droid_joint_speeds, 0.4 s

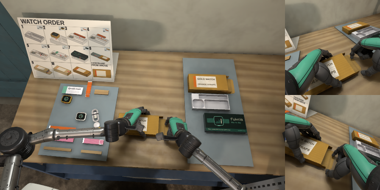R joints 78 84 -76 131 56 -49 68, 482 -224 22, 3 31 -95, 100 -8 1, 34, tips 15 13 124, 15 80 125, 6 44 74, -10 40 67, -21 39 60. L joints 90 23 -89 106 42 -59 98, 507 -132 28, -5 -48 -88, -100 10 0, 85, tips 15 7 124, 21 -93 125, 4 -93 125, -12 -92 122, -28 -99 105. Torso joints 172. Base. Camera 186 -154 907, 47 4 -88, 6 -100 -2

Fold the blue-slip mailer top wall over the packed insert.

[-0.08, 0.00, 0.00, 0.14, -0.38, -0.09, 0.72, 0.65, 0.000, 0.000, 0.000, 0.000, 0.000, 0.000, 0.000, 0.000, 0.000, 0.000, 0.000, 0.000, 0.000, 0.000, 0.000, 0.00, 0.00, 0.00, 0.00, 0.00, 0.00, 0.00, 0.27, 0.000, 0.000, 0.000, 0.000, 0.000, 0.000, 0.000, 0.000, 0.000, 0.000, 0.000, 0.000, 0.000, 0.000, 0.000, 0.000, 0.000, 0.000, 0.000]
